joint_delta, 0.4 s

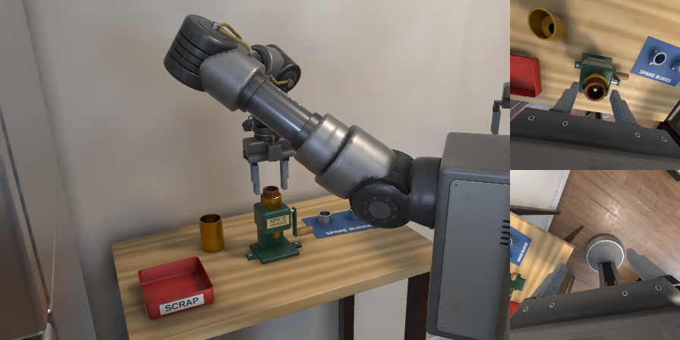R joints 152 -10 -132 93 -28 58 -157, 456 29 1113, 0 0 -100, 0 -100 0, 110. L joints 16 128 -19 125 -68 29 162, 278 556 1016, 0 0 -100, 68 -74 -1, 58. Torso joints 645. Camera -648 154 1436, 85 40 -35, 41 -91 -6

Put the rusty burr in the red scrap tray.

R500499500499500501500500 L501493495501502493498500
